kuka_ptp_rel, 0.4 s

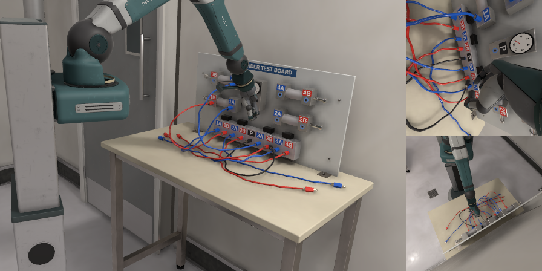R joints -11 48 96 3 -43, 661 110 1021, 14 -39 -91, 69 69 -19, 11, tips 18 29 106, 18 66 108, 6 43 74. Torso joints 824. Base. Camera -115 -1030 1396, 42 85 -31, 90 -43 5

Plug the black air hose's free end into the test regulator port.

PTP_REL {A1 1.99, A2 1.04, A3 0.38, A4 -3.54, A5 14.08}
GRIP(11.1)
